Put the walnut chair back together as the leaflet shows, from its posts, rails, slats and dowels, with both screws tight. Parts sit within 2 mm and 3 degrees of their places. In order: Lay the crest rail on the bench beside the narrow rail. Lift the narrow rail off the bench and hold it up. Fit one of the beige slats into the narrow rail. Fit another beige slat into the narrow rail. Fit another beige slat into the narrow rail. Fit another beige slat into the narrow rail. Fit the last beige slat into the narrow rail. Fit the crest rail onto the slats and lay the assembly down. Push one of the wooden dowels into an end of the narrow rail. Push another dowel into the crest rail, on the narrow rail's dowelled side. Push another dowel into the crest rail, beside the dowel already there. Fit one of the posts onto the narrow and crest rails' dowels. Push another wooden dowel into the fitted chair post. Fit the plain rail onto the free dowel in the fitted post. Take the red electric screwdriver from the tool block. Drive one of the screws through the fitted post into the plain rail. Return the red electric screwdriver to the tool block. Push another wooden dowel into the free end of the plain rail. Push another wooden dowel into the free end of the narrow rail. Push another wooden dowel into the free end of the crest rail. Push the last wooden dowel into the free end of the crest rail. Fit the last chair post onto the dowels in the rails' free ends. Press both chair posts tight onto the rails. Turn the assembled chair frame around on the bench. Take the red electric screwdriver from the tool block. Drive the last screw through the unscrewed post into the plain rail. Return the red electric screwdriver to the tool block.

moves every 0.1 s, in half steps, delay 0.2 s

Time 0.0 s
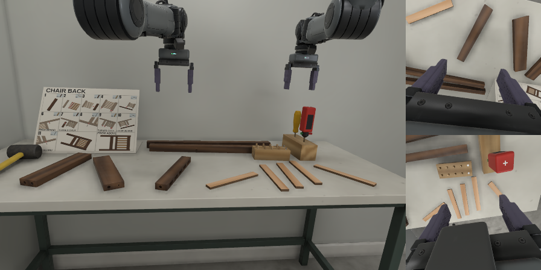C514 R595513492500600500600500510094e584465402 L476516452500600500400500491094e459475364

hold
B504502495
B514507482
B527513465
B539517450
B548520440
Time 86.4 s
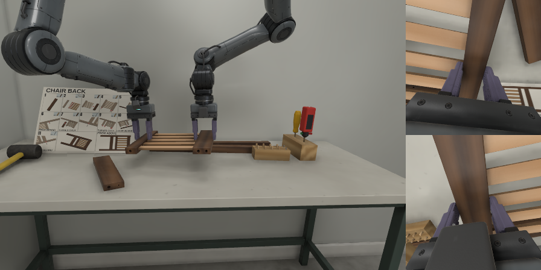C514 R504560468507600499401507510059e564457480 L445564475507600499401507510039e404493394

hold
hold
B501499499
B501498497
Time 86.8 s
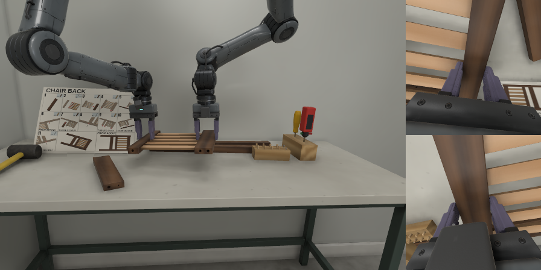C514 R506560469507600499401507511059e566457479 L447564475507600499401507511039e405493395

B502497495
B503497493
B503496492
B504495490
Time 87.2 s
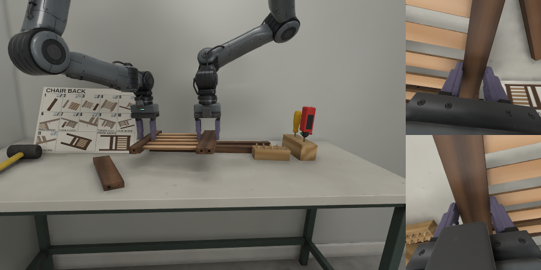C514 R507560469507600499401507512059e567457479 L448564476507600499401507513039e406493396

B504494489
B505494487
B505493486
B505492485
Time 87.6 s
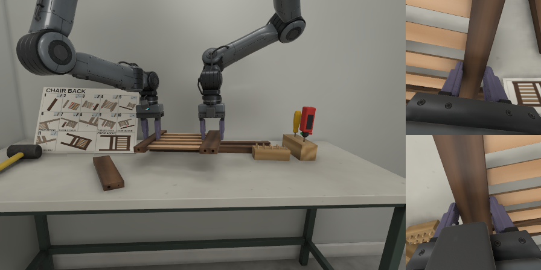C514 R512560469507600499401507516059e572457477 L453564478507600499401507516039e408493400

B506492485
B506492484
B506492484
B506492484
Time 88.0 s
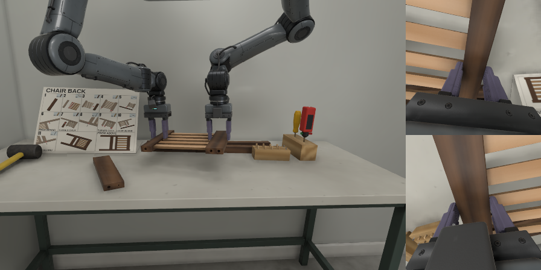C514 R518560469507600499402507520059e578457475 L460564481507600498402507520039e411493405

B506492484
B506492484
B506492484
B506492485
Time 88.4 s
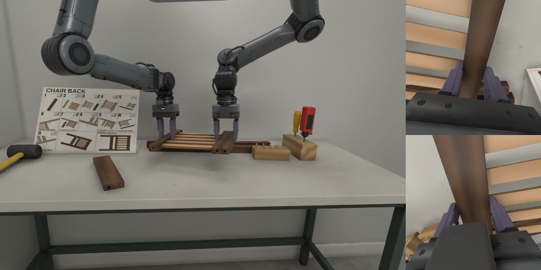C514 R525560469507600498403507525059e585457471 L467564484507600498403507525039e414493410

B506493486
B505494487
B504494489
B504495490
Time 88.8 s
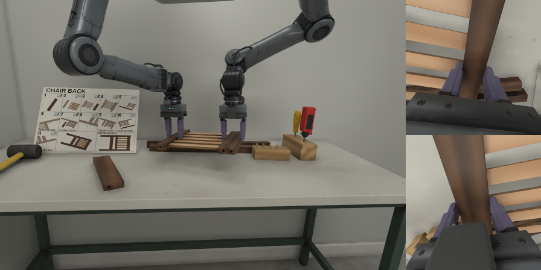C514 R531560469507600498405507529059e592457468 L474564487507600498405507529039e418493415

B503495492
B502496493
B502498495
B501499497
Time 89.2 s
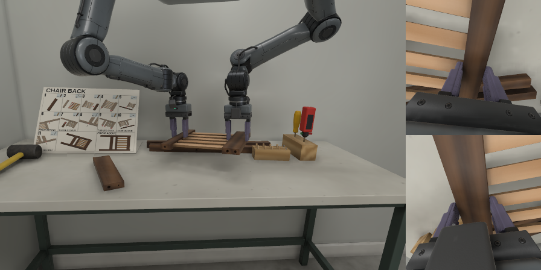C514 R535560469506600498406507532059e596457466 L479564488507600498406507532039e421493418

hold
B501499498
B502497495
B503496492
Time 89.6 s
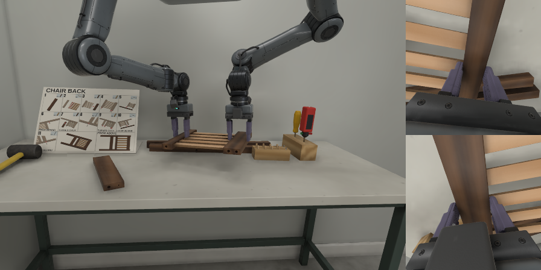C514 R536560468506600498406507533059e597457465 L480564488507600497406507533039e422493419

B504495489
B505493487
B506492486
B506492485
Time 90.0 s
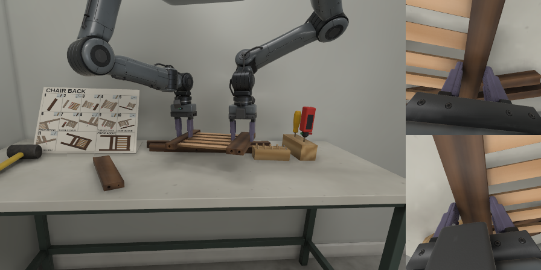C514 R540560468506600498407507535059e600457463 L484564489506600497407507536039e424493421

B506493485
B505494487
B504495489
B503496492
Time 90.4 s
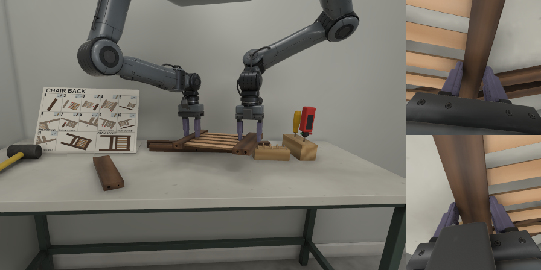C514 R546560467506600497408507540059e606457460 L492564491506600497408507540039e428493426

B502497495
hold
hold
hold
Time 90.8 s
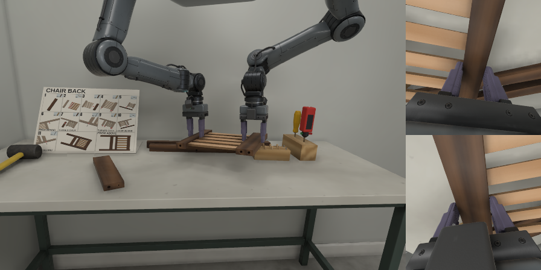C514 R549560466506600497409507542059e610457457 L495564491506600497409507542039e431493428

hold
hold
R502508493501492502500 L496504477500492500500
R501516486500482503500 L488512452501482502500
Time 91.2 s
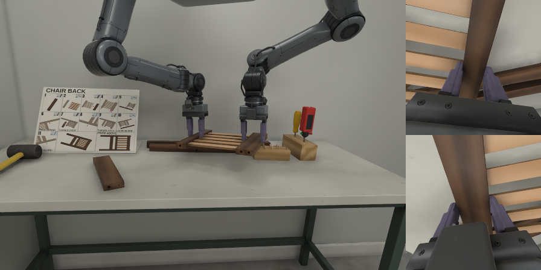C514 R549560466506600497409507541059e610457457 L495564491506600497409507542039e431493428

R500522479500478503500 L484516435500478503500
R498522483501476504500 L484516435500478503500
R498522483501476504500 L486516435500476503500
R494524481500476503500 L485518431500476503500
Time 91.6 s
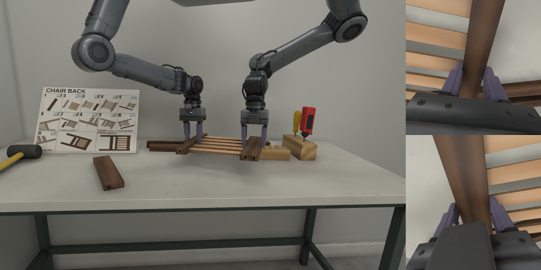C514 R549564463505600498404505529059e610457456 L492567481505600498405505529039e423490427

R492524481500476503500 L483518431500476503500
R487522482501476504500 L484518432500476503500
R488522484501476504500 L485518434500476503500
R486524483500476503500e491518492 L486518435503478503500
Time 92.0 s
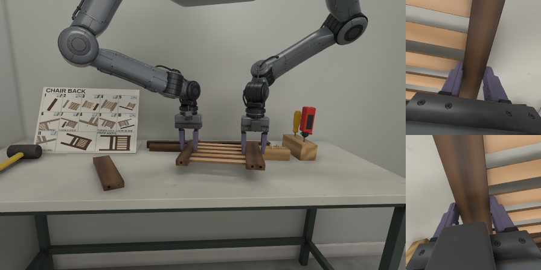C514 R548570459502600499401502511059e610459455 L488571466503600499401503511039e412486428

R484528485500478503500e491526484 L486522441503480503500
R485532486500482503500e490524488 L487528451500484503500
R491534492501490502500 L495532470498490501500
R496534498501496502500 L499534490
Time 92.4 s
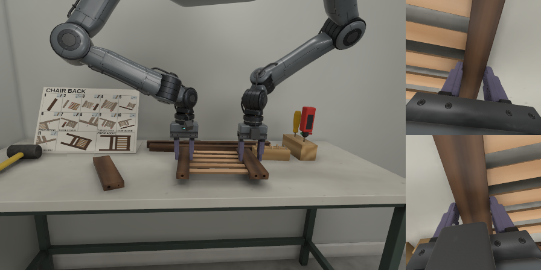C514 R545576456500600500400500494059e608463453 L485576452501600500400501494039e408485429

R498524501 L501526502
R500514500e497512487 L501514502
Re500508487 L501506502
hold
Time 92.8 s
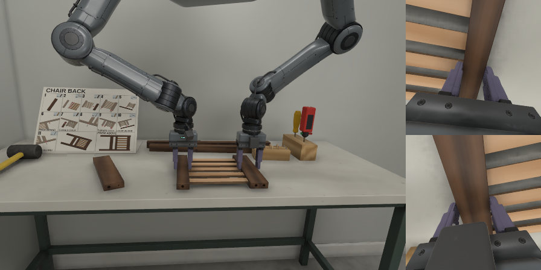C514 R544583455500600500400500491059e606467452 L484583449500600500400500491039e411485425

R500500500 L502500499
hold
hold
L500498500
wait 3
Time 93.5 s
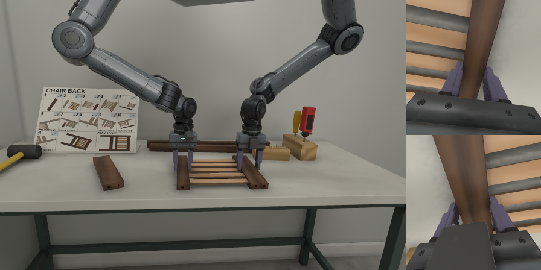C514 R544583455500600500400500490059e606468450 L485583449500600500400500491039e412484424

R500502500500500500515 L500500500500500500515
hold
hold
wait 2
R500500500
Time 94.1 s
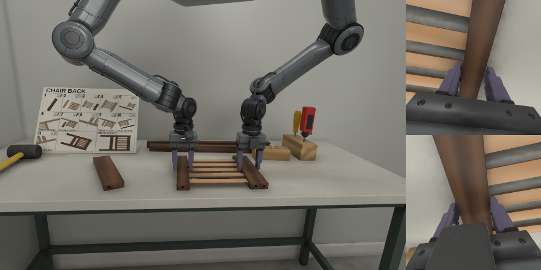C514 R544583455500600500400500491059e606468450 L485583449500600500400500491052e412484424

hold
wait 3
R500498500 L500498500
R501478502 L501480502500504500500
R502454506504502499460 L501456504499510498460
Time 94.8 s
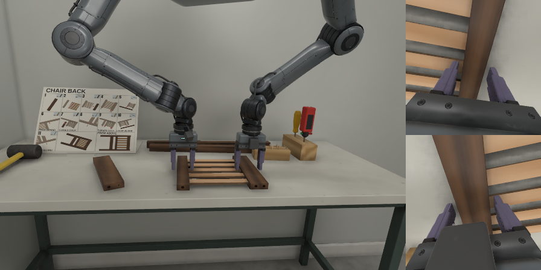C514 R544584455500600500400500491074e606468450 L485583449500600500400500491054e412484424

R508446525519508497460 L500452516497530497460
R515454542534514494460 L498464523497554497460
R520468551543516492500 L498478528496568495500
R520480554546518492500 L497488527496570495460
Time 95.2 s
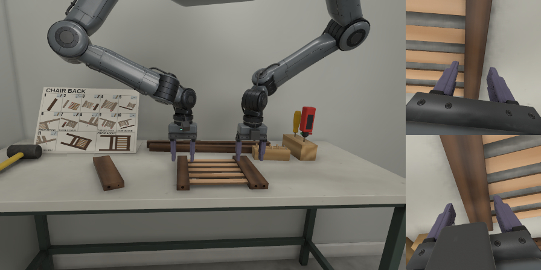C514 R545574459502599510400502495074e610464450 L484575452501600499400501508054e407483428

R520486554547520494465 L495496525496568495463
R522488553547518494500 L497498527496568495500
R519488544537514494500e466488543 L495500522496554495500
R510492531526510496500e485508505 L497500515497536497500
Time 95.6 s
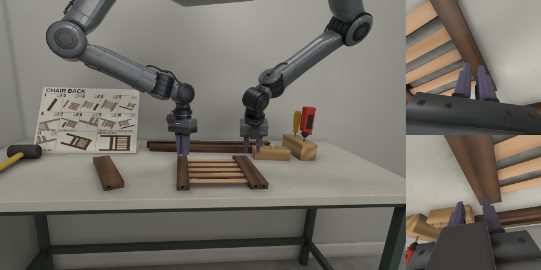C514 R550570470511590542401507511034e612461451 L484573458503600495418505557014e404482431

R506496519519506497500e499532472 L499500508497526497500
R507496518517506498500e500544457 L499500508499524498500
R508496519517506498500e492548457 L499500508499524498500
R511494522520508496500e475552461 L499500514499528498500
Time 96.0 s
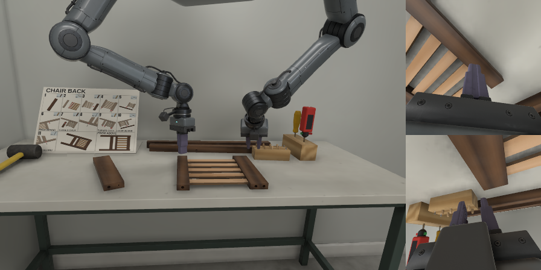C514 R552568477517581557402507519028e608463453 L483573461504600492438509578000e406483429

R515492529527510495500e455556470 L497500515497538497500
R516490534533512493500e442556479 L496500520497546497500
R513490531529510494500e446546486 L497500518497542497500
R508494522520506496500e462526493 L498500513499528498500
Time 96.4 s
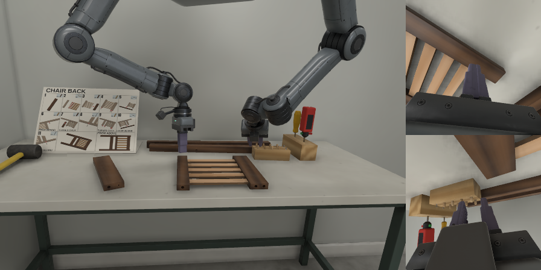C514 R555567482524570568404506527028e605473444 L483573464503599490460511591000e408484429

R506498516514504498500 L500500506499518498500
R485500510510502502500e484526469 L500500506499514498500
R467500507508502506500e494548410 L500500506499514498500
R491496508510504499500e500554365 L498500504499514498500
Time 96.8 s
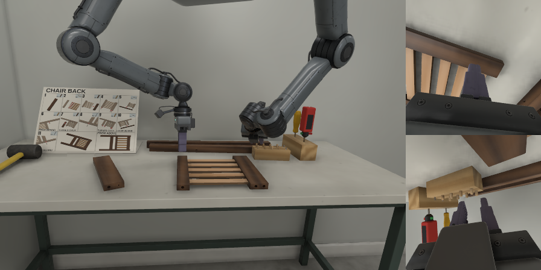C514 R557565487529559576406504533028e597480442 L483573466503599488480512597000e412486429

R533492508512506492500e500538374 L498500504499514498500
R538492510512506492500e494518429 L501500507499514498500
R519494513512504495500e488510474 L502500509499516498500
R507494515513504497500e481512487 L498500513500524497500
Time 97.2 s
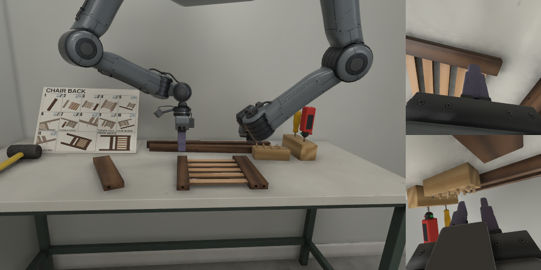C514 R557564488532553578407503537028e596489419 L482573467502599487491513599000e414487428

R507494518519506497500e471514485 L497500518499544493500
R509494516519506497500e469514485 L497500524498562489500
R505496509e482508492 L498500528497566487500
R503498503 L496500530495568485500
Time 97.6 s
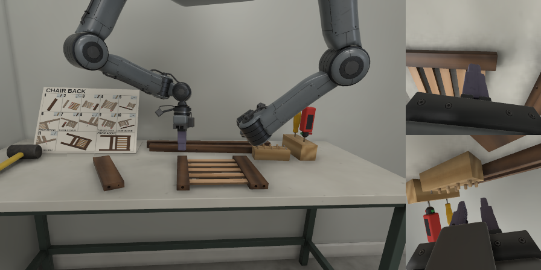C514 R560563492537543582408501540028e591492415 L482573471503599486518514597000e416488430

L498500528495568485500e531522545
L498500528497568487500e518520558
L498500528498566489500e498512578
L498500525497566487500e464498615
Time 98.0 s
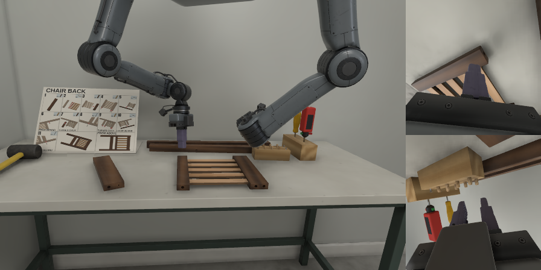C514 R560563493537541583409500541028e589493414 L482573477505598481565511575000e423493436

L494504529495566488500e455488623
L489514530495562488500e469484608
L495536528495554488500e481484588
L497556524498540491500e491486569
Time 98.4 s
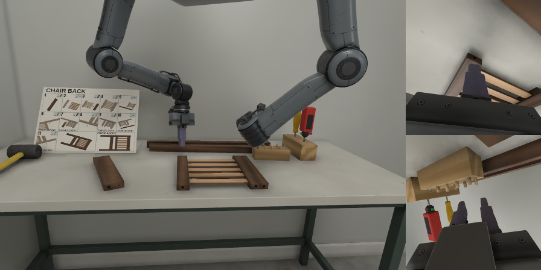C514 R560563493537541583409500541028e589492414 L481573483503597477594505533000e418493458

L496556514499520496500
L497546503
R499500498 L500524497
hold
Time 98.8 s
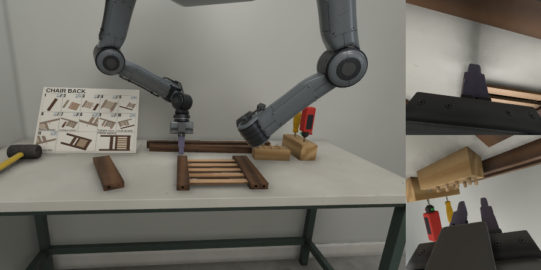C514 R560563493537541583409500541028e590493414 L480584488502596474600500509000e416490473

hold
L500500500
R500506500502500499490
R501522502e482506489
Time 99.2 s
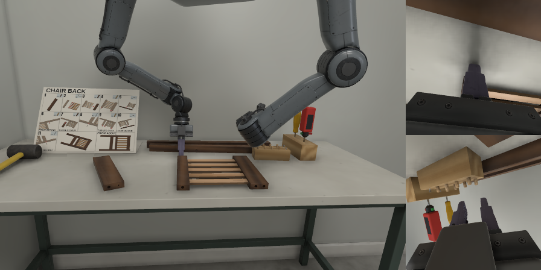C514 R560563493537541583409500541028e589493414 L480586487502597474600500509000e416491473

R501534504e475510480
R502538506e472510479
R505536509e475510487
R508526512
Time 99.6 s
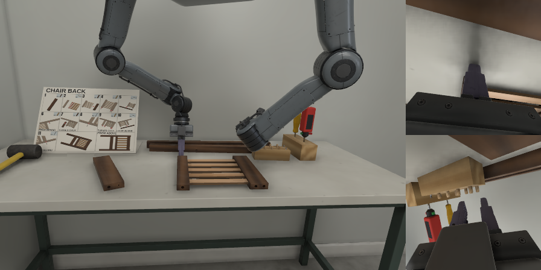C514 R560568493538540583409500541027e586494412 L480586487502597474600500510000e416490473

R506514513
R505504509
hold
hold
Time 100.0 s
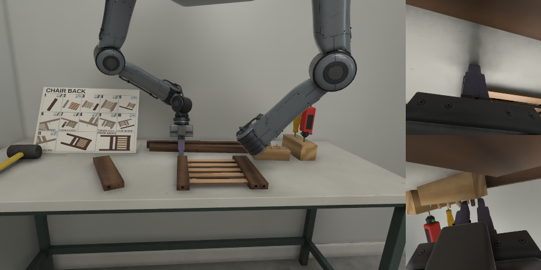C514 R562573496538540583409500541018e582495411 L480586487502597474600500510000e416491473

R500500500500502500482
hold
hold
hold
hold
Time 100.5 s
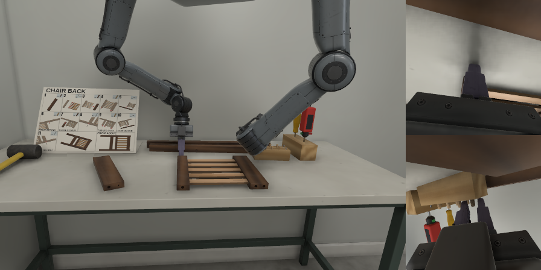C514 R562573496538540583409500542018e582495411 L480586487502597474600500510000e416491473

hold
hold
hold
hold
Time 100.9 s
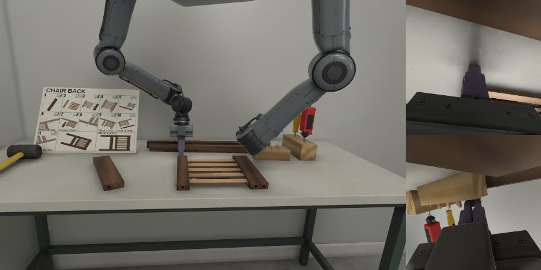C514 R562573496538540583409500542006e582495411 L480586487502597474600500510000e416491473

R500476500
R497452497500500503500e531492484
R487446482502508514500e520496459
R472454464504516529500e496502437
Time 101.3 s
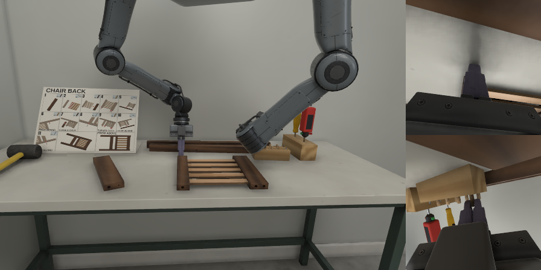C514 R561569496538541583409500542006e583495411 L480586487502597474600500510000e416491473

R455478444505524543500e468508420
R445500433506532553500e445508408
R442510429506534556500e435502409
R442512429506534556500e448496424
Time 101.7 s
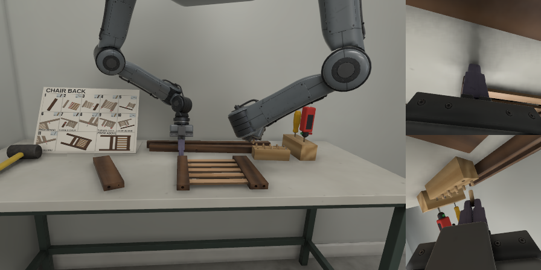C514 R554562487538549579419476554006e583495398 L480586487502597474600500510000e416490473

R442512429506534556500
R440510427506534556500
R439510429505534559500
R439512429505534559500
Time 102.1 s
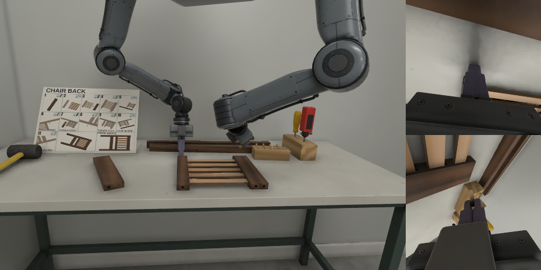C514 R541564471534561571453445569006e571495381 L480586487502597474600500510000e416491473

R439512429506534556500
R436510428503536556500
R439510429499540551500
R442510429495546546500e460482463
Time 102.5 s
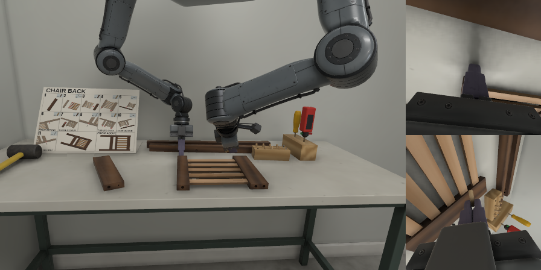C514 R527567455523571567500432573006e567491369 L480586487502597474600500510000e416490473

R440510427494550545500e454480465
R440510427492550543500e454478465
R440510427492550543500
R440510427491550545500
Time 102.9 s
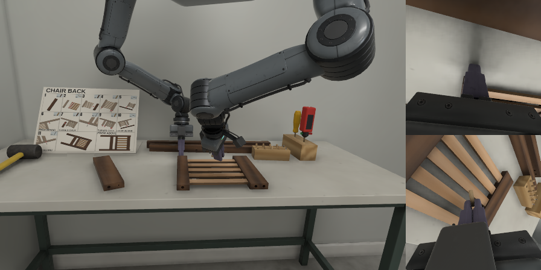C514 R514569440518580557549442566006e558487360 L480586487502597474600500510000e416490473

R439510429491548545500
R439510429492548543500
R440508430492548543500e487476472
R441506432493546541500e493480477
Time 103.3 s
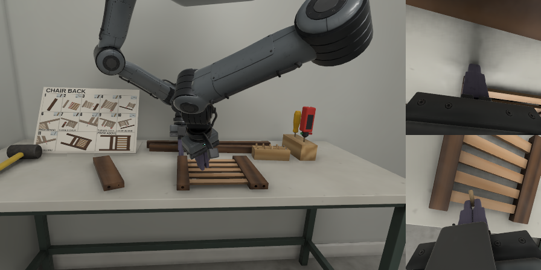C514 R501571424509588546585469543006e550481352 L480586487502597474600500510000e416490473

R453506445495538534500
R465504462495528525500
R482502482496514514500
hold
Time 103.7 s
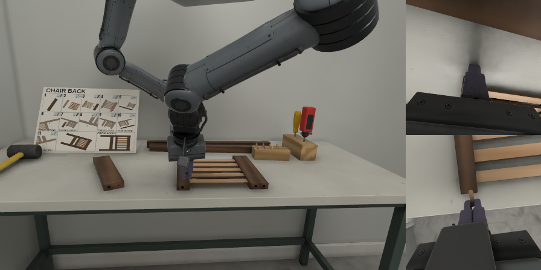C514 R489572410498591541599496514006e547476347 L480586487502597474600500510000e416491473

hold
hold
R502518499 L502500496
R502536499 L501500492
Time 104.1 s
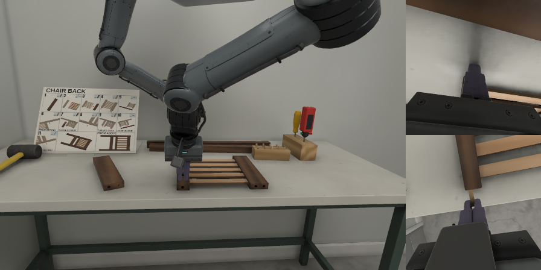C514 R488573409496592540599500510006e546475346 L480586487502597474600500510000e416491473

R502544499 L502500490
R500546497500502500500 L501500492
R500542497 L500500494
R500534497
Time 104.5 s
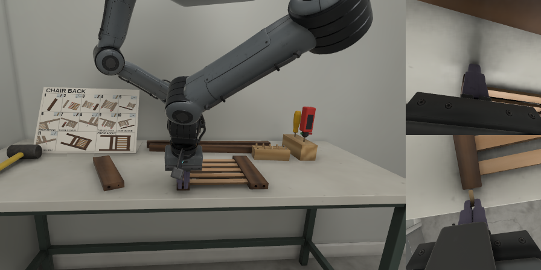C514 R488580409496591540600500510006e545477348 L480586486502597474600500510000e416491472

R500520503
R499508508
R499502511
R500502513 L500500500
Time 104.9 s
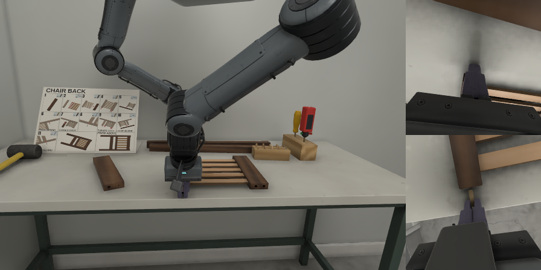C514 R488586409496591540600500509006e543479351 L480586485502597474600500510000e416491472

R500502513 L500500497
R500502513 L500500494
R499502511 L500498494
R499502514 L501498492
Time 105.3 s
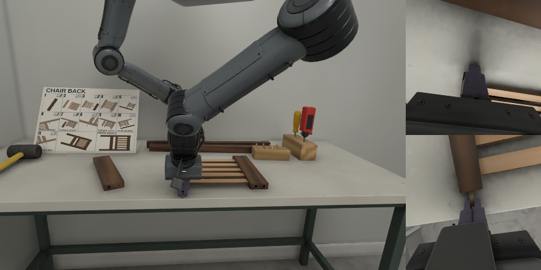C514 R488586411496592540600500509006e543479352 L480586485502597474600500510000e416491471

hold
R499502511503500500500
hold
hold
R499502520 L502500487
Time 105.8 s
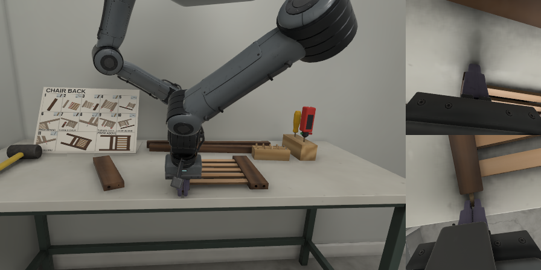C514 R488586411496592540600500510006e543480352 L480586485502597475600500510000e415490471

R498502525 L503498485
R498502525 L503498485
hold
hold
